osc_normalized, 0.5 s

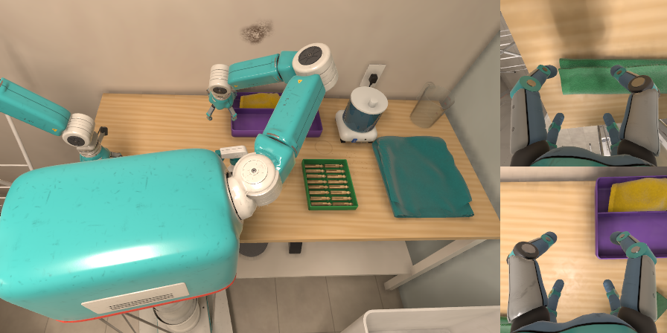R 504 -274 156, 37 -7 -93, -77 -57 -27, 100, tips 0 -57 123, 56 0 123, 0 57 123, -57 0 123. L 329 134 100, 2 -1 -100, 45 -89 2, 100, tips 0 57 123, 56 0 123, 0 -56 123, -56 0 123. Base. Camera -298 -141 992, 53 -18 -83, -21 -97 7

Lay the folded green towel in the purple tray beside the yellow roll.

[-0.211, 0.349, -0.032, 0.031, 0.101, -0.028, -0.59, 0.000, 0.000, 0.000, 0.000, 0.000, 0.000, 0.000, 0.000, 0.000, 0.000, 0.000, 0.000, 0.000, 0.000, 0.000, 0.000, 0.000, 0.000, -0.58, 0.000, 0.000, 0.000, 0.000, 0.000, 0.000, 0.000, 0.000, 0.000, 0.000, 0.000, 0.000, 0.000, 0.000, 0.000]
